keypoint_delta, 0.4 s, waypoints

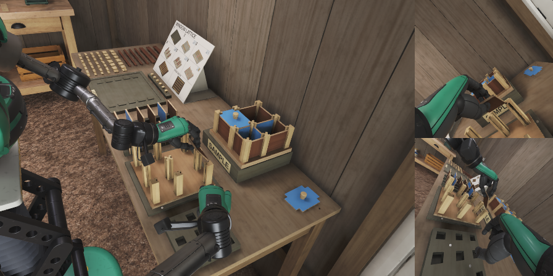R 34 591 458, 1 94 35, 1 -35 94, 19, tips 15 23 125, 15 71 125, 6 43 74, -10 41 66, -21 39 59. L -7 538 660, 51 80 33, -72 60 -35, 1, tips 15 -38 124, 24 -54 125, 6 -55 125, -10 -42 56, -22 -42 51. Base. Camera 703, 4 61 79, 100 -6 0

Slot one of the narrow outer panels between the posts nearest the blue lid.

R500500500500501496501498504t500500500i500500500m500500500l500500499 L501505497503497502497502499t501486495i498506497m500506497r500500500l501501500 B500500500
